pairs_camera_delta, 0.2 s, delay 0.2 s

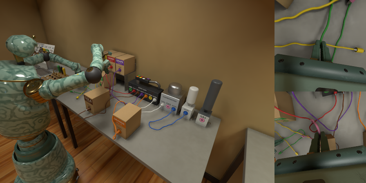R -247 -156 1103, 17 66 73, 82 31 -48, 5. L -529 -55 1369, 26 86 44, -20 50 -84, 5. Base. Camera 732, 4 -86 -51

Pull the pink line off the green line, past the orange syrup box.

R: position x=+5 y=-10 z=-9 rotation rx=+0.9 ry=+2.3 rz=+0.1 grip=-5 | L: position x=+0 y=+0 z=+0 rotation rx=+0.1 ry=+0.0 rz=+0.0 grip=-4 | base forward=+0 left=+0 turn_left=+0.0
